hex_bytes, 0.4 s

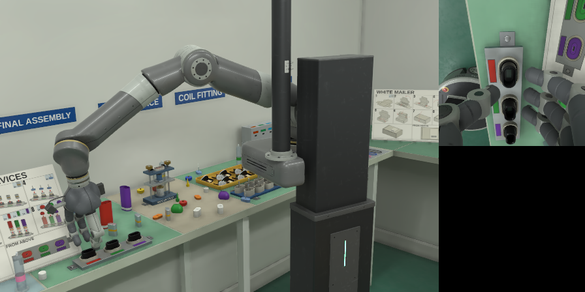R -382 566 1220, 4 99 15, -64 -9 77, 31, tips 0 -28 176, 30 26 178, 0 26 178, -30 26 178. Base. Camera 1434, -1 24 97, 100 3 0

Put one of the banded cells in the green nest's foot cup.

4998FC7B47C580B4A2CBA800800800800800800800800800800800800800800800
